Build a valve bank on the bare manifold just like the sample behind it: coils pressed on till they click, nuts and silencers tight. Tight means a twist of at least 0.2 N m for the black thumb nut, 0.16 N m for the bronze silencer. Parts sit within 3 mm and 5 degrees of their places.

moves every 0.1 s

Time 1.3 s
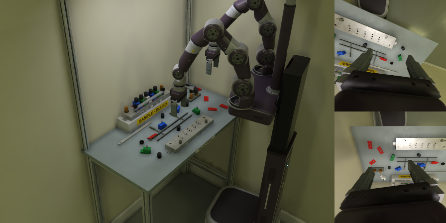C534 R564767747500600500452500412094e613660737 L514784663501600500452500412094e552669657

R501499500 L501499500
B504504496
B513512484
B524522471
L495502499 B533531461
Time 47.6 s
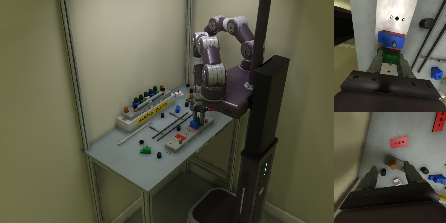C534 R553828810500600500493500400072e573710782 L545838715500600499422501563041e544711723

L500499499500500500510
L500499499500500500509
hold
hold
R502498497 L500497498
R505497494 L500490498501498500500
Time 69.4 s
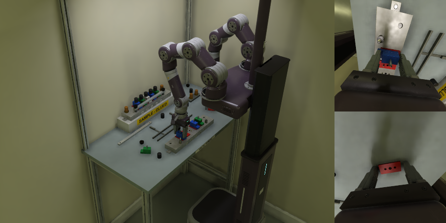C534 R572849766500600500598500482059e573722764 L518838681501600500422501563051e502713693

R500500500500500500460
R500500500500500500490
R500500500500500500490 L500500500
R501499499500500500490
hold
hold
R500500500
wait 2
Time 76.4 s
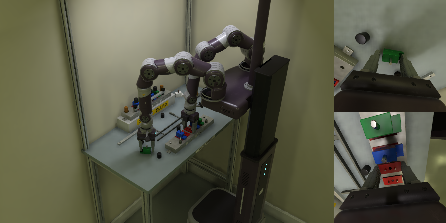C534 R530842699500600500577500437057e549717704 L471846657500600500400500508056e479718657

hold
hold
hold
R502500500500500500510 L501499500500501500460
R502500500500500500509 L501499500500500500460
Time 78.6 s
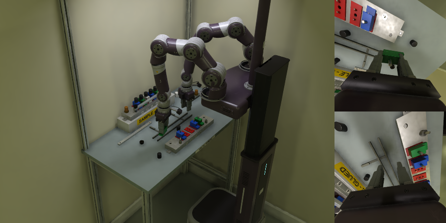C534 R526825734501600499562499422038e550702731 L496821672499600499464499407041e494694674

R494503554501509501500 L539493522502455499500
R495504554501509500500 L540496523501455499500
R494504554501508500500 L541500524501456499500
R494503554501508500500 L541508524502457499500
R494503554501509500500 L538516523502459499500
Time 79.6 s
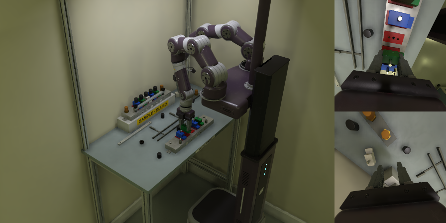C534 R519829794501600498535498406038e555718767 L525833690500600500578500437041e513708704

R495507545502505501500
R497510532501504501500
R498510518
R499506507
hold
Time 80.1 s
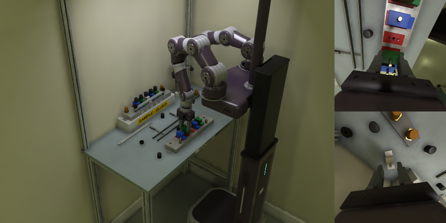C534 R518834809500600499530499405038e557730774 L525834690500600500578500437041e513709704

hold
hold
R501499500
hold
Le487506513
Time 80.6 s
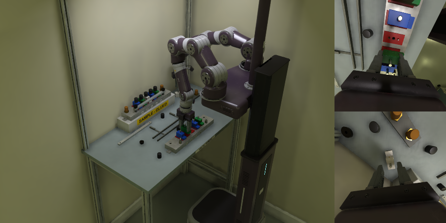C534 R518834809500600500530500405038e557730774 L525834690500600500578500437041e513709704

L500500498
hold
hold
hold
L501499500
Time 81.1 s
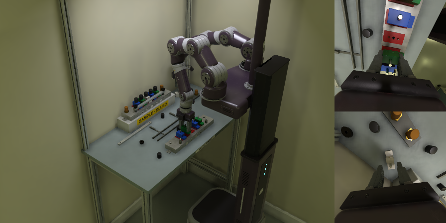C534 R518834809500600500530500405038e557730774 L525834689500600500578500437041e513709704

hold
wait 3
L500500499
L500502498
L500504498
L501504499
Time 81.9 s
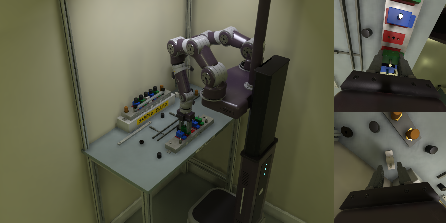C534 R518834809500600500530500405038e557730774 L525835689500600500578500437041e512711704

L501503499
L501503499
L500504499
L500504500
L500502499
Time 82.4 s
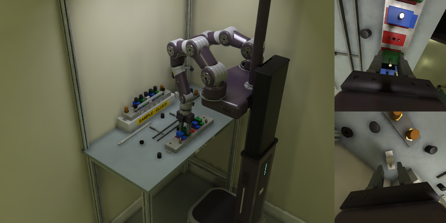C534 R518834809500600500530500405038e557730774 L525838689500600500578500437041e512713704

L501501499
hold
hold
R500505499500501500500
R500511498
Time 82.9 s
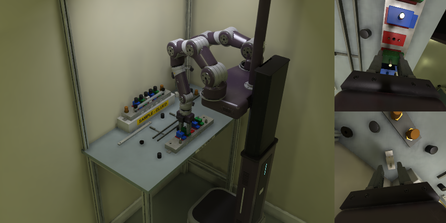C534 R518835809500600500529500404038e557732774 L525838689500600500578500437041e512713704

R501516498
R501518499
R501517499
R501513499
R500509499
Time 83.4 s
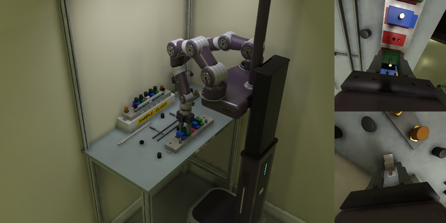C534 R518844809500600499529499404038e557742773 L525838689500600500578500437041e512713704

R500506499
R501503499
hold
R501499499
R500499499500500500462 L501501499501500500510
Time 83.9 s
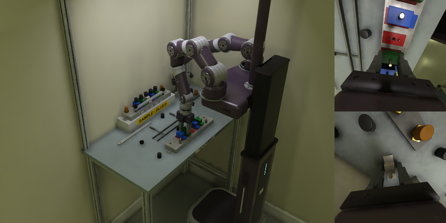C534 R518846808500600500529500404038e558745773 L525838689500600500578500437041e512713704

L501501499501500500509
R501499499
hold
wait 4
R501499498
hold
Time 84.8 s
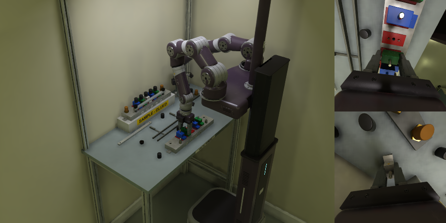C534 R517846808500600500529500404023e558745773 L525838689500600500578500437050e512713704

R501499498
hold
hold
R501490499500501500500 L500493499
R501480498500503500500 L499484499
R501466496500505500500 L495473499
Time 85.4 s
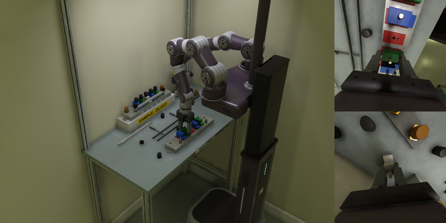C534 R517842808500600500527500404023e557739773 L524835689500600500578500437050e512710703

R502456490500507500500 L487467497
R504453479500509499500 L472474494
R505458467500510499500 L458487493499500500480
R505472456500511499500 L451499492
R506487448499512499500 L449506492
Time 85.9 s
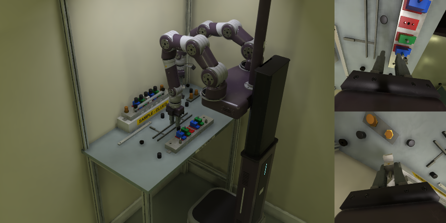C534 R519822794500600501510501401023e555711767 L507825687501600500578500437030e502698690

R507495446499512499500 L449509493500500501500
R508497445499513499500 L451509493
R508498444499513500500 L451509493
R508498444499513500500 L450509493
R509498445499514500500 L450509494
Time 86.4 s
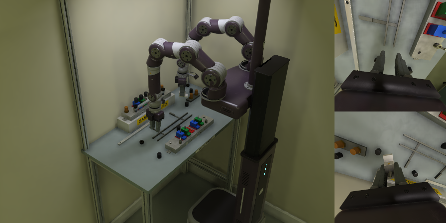C534 R522821764500600501485501401023e552702750 L480830683500600500578500437030e489703679

R508498445499514500500 L449509494
R508498445499514500500 L450509493500500501500
R508498445499513500500 L451509493
R508499445499513500500 L451509494
R508499445499513500500 L451509494
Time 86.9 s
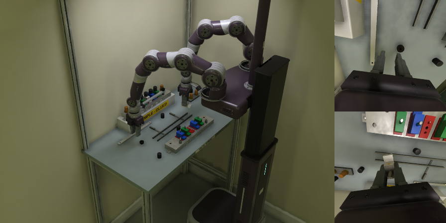C534 R525820734500600501460500408023e551698730 L452836680501600501578500437030e481716671

R508499445499512500500 L454511494
R508499446499511500500 L461513494
R508504446499511500500 L474513496
R507511450499510500500 L486511498
R506521463499508500500 L495506500
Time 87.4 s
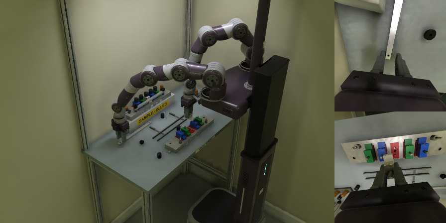C534 R529823704500600501442501419023e552699709 L433843677501600501578500437030e479734667

R504528478499507500500
R502524490
R501515497
R501507500
hold
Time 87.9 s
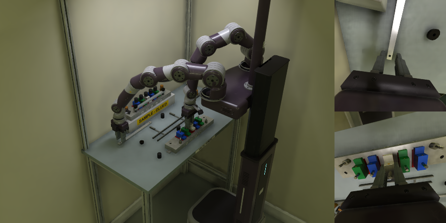C534 R529833698500600500437500422023e550709704 L433844677500600500578500437030e479734667

hold
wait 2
R501499500
R501499501 L501498501
L502498501
hold
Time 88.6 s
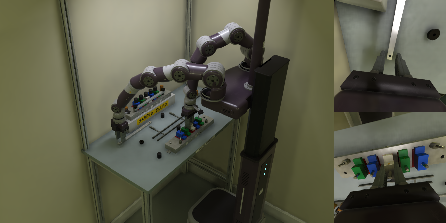C534 R529833698500600500437500422023e550709704 L433844677500600500578500437030e479734667

hold
hold
hold
R501499500
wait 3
R502500500
R503501501
R503502502
R503502501
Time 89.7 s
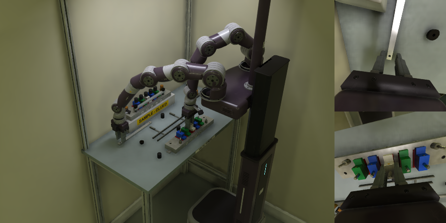C534 R530834699500600500437500422023e550710704 L433844677500600500578500437030e479734667

R503503500
R502503500
R502503501
R501503501
R501503500
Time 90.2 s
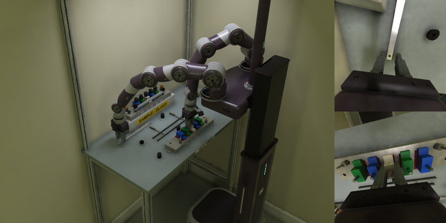C534 R530837699500600500437500422023e550712704 L433844677500600500578500437030e479734667

R501503500
R502503500
hold
hold
L501500500
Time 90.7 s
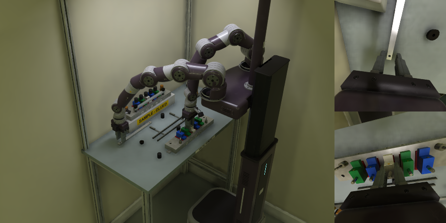C534 R530838699500600500437500422023e550713704 L433844677500600500578500437030e479734667

L501502500
L501503500
L501503501
L502504501
L502505500
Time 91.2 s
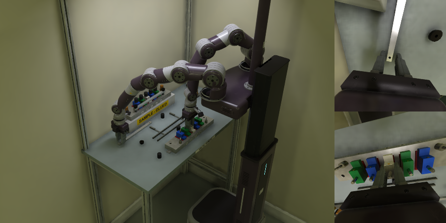C534 R530838699500600500437500422023e550713704 L433846678500600500578500437030e480737667

L501504500
L501504500
L501504500
L501504500
L502504500
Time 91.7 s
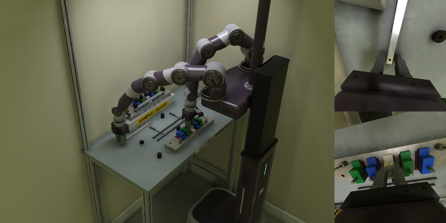C534 R530838699500600500437500422023e550713704 L433849677500600500578500437030e480741667

L501502500
hold
hold
R502500500500500500510 L501499500500500500470
R502500500500500499509
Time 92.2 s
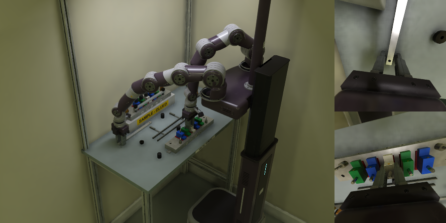C534 R530838699499600500437499422032e550713704 L433850677500600500578500437018e480742667

hold
hold
hold
hold
R501492500
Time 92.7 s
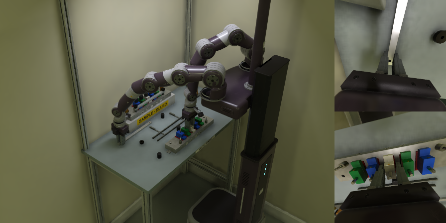C534 R530837699501600500437500422032e549713704 L433850677500600500578500437016e480742667

R501484501 L502498500
R501473504 L502491500
R501466510 L504482500
R502471525500501500500 L514470499
R502482540500501500506 L526463498
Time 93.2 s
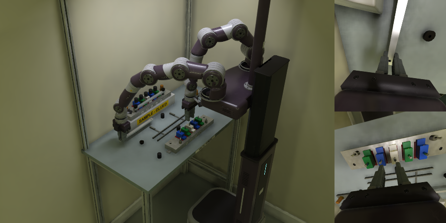C534 R530823707500600499436500423032e552700709 L437841677499600500578501437016e479731668

R502494547500501500500 L538464498
R502504549501502500500 L547471497e512455501
R502508550501502500500 L552479495
R502510550 L554484494
R501510550501501500500 L556488495
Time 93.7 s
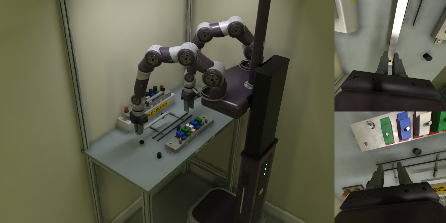C534 R530826734500600499434500424038e550701729 L463828675499600500578501437016e485706669

R501509550501502500500 L556491496
R502509550501502500500 L557493495
R501509550 L557495495
R501509550501501501500 L556496495
R501510549501502501500 L556496496
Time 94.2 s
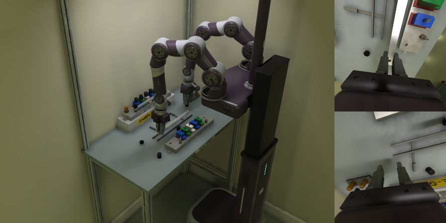C534 R531832761500600499432499427038e552708750 L493825672499600500578500437016e494698671

R501512546 L557496496
R501513541501501500500 L555498495
R501513528 L549502496
R501511515 L540505497
R501506506 L524508497
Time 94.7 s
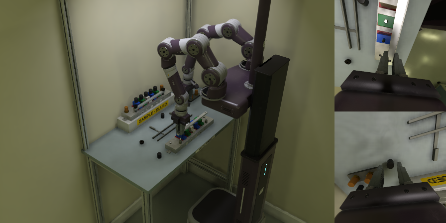C534 R531838777500600499431500428038e554716762 L519827670500600499578500437016e501701679

L509511498
L502507499
hold
R501500500
hold
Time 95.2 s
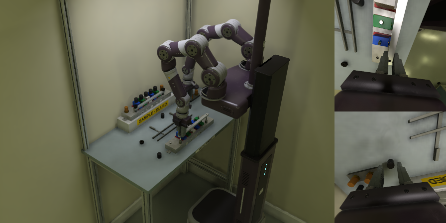C534 R531839777500600500431500427038e554717762 L519829670500600500578500437016e500705680

hold
hold
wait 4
L501501500
L501504501
L501505501
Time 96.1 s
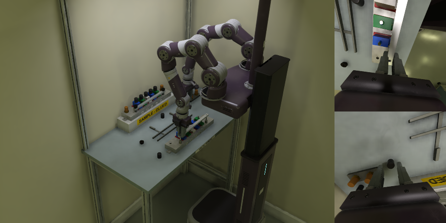C534 R531839777500600500431500428038e554717762 L519830670500600500578500437016e500706680

L502504500
L501503500501500500500
L501502500
L501502499
L501503499
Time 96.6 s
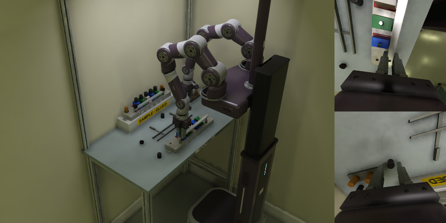C534 R531839777500600500431500428038e554717762 L519832670500600500578500437016e500709680

L501504500
L501504500
L501503500
L501503500
L501502500
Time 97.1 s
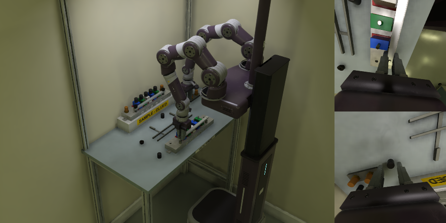C534 R531839777500600500431500428038e554717762 L519835670500600500578500437016e500712680

hold
hold
hold
L502500499
L503501498500501500500
hold
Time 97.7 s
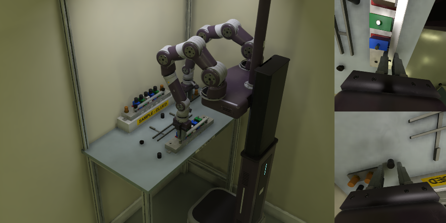C534 R531839778500600500431500428038e554717762 L519836670500600500577500437016e499712680

hold
L501501500500500499500
L499501501500498499500
L498501501501497500500
hold
R500499500 L499501500501500500500
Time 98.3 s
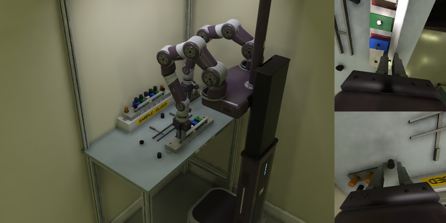C534 R531839777500600500431500428038e554717762 L519836670500600500578500438016e499712680

L501501498501501500500
L503501498501502500500
L504500500
L503499502500500500500
L500499502500498500500
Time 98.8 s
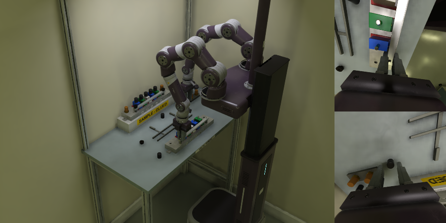C534 R531838777500600500431500428038e554717762 L519836670500600501578500437016e499713680

L500500502
L500500501500499500500
L500501501
L501501500500500500500
L501501500
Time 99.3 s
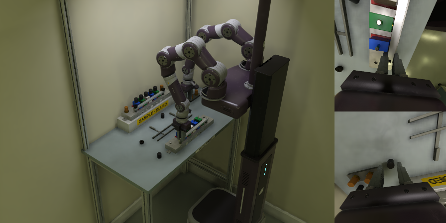C534 R531839777500600500431500428038e554717762 L519837670500600500578500437016e499714681

hold
L501500500
hold
hold
R500508500
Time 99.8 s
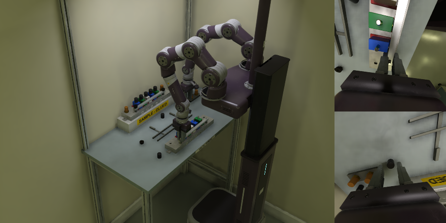C534 R531838777500600500431500428038e554717762 L519838670500600500578500437016e499714681

R499515501
R500516501
R501513500
R501509500
R500506500
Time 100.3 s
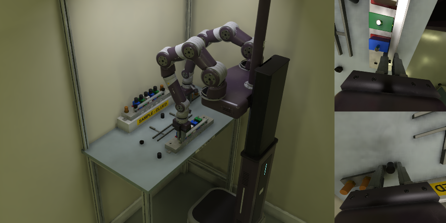C534 R530846778500600500431500428038e554725762 L519838670500600500578500437016e499714681

R501503500
hold
hold
R501499499500500500462 L501499500500500500510
L501499500500500500508
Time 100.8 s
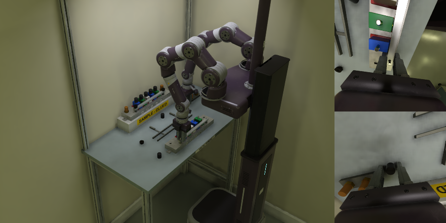C534 R530847778500600500431500428036e554726762 L519838670500600500578500437026e499714681

hold
hold
hold
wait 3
L501500499
hold
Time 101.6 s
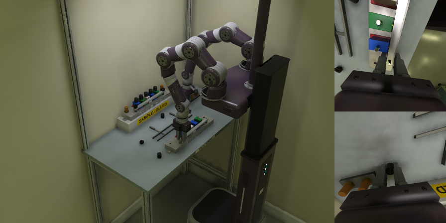C534 R530847778500600500431500428023e554726762 L519838670500600500578500437024e499714680

hold
hold
R501492497 L501492499
R501484491 L499484497
R501479477 L492478492500501500500
R501477463500499500500 L483476485500502500514
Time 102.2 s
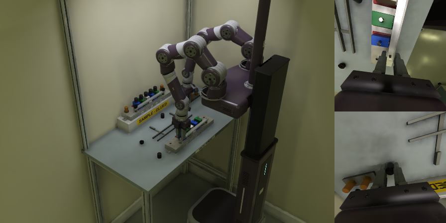C534 R530842773500600500431500428023e553719759 L518832669500600500577500437024e498708677

R501477454 L472485476500502500500
R501479449499498500500 L463498470500503500500
R501482447499498499500 L461509469499503500500
R501483447499498499500e498483461 L462514470499503500500
R501484448 L466516473499502501500
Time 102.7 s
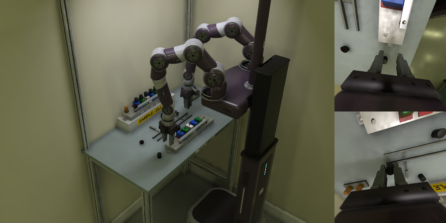C534 R530831745500600501433501426023e550707739 L499832654501600501574500433038e491705654

R502484448499498500500 L471516477499502501500
R502484447 L480514485
R502486447499498499500 L490512492
R501487447 L496506496
R501488448499499500500
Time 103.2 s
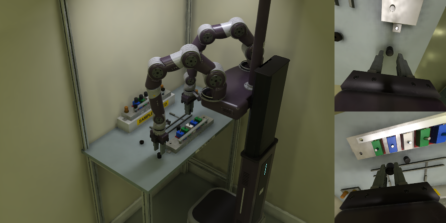C534 R530823716500600501436501424023e551699717 L489839646500600500573500431038e488712646

R501492452499499500500
R501497460499499500500
R501504477
R501509492
R501507499
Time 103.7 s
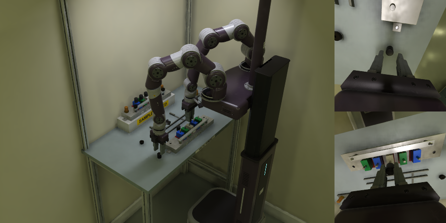C534 R530823699501600500436501423023e553700705 L489839646500600500573500432038e488711646

hold
hold
hold
hold
hold
